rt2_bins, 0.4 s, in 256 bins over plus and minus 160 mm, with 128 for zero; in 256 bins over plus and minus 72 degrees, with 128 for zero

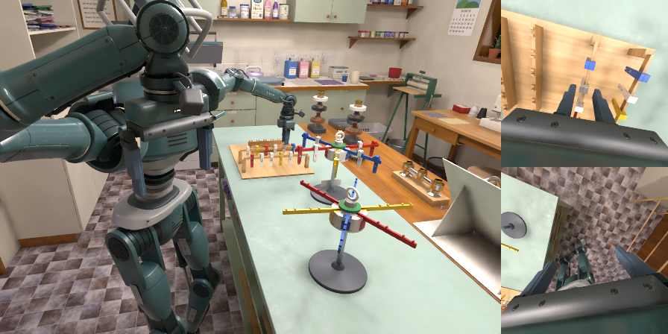R 331 -344 1290, -1 0 -100, -35 -94 0, 110. L 209 725 958, -1 0 -100, 57 -82 -1, 32. Base. Camera 602 -693 1511, -34 83 -44, 92 39 3

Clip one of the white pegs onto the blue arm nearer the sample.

0 128 128 128 128 128 128 0 126 128 109 127 127 128 181 128 128 128
